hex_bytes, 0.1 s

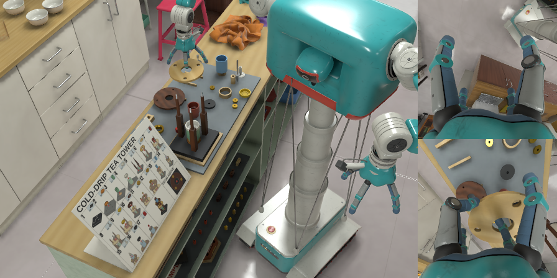R -140 1087 1445, 0 100 0, -3 0 -100, 41, tips 0 -26 122, 76 0 121, 0 28 122, -77 0 122. L 357 905 642, 0 100 0, -69 0 73, 126, tips 0 73 123, 73 0 123, 0 -73 123, -73 0 123. Base. Camera 2118, -4 73 68, 100 5 0

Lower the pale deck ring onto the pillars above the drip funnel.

81B91A77B7F98037E6CB4800800800800800800800800800800800800800800800800800800000800800800800800800800800800800800800800800800
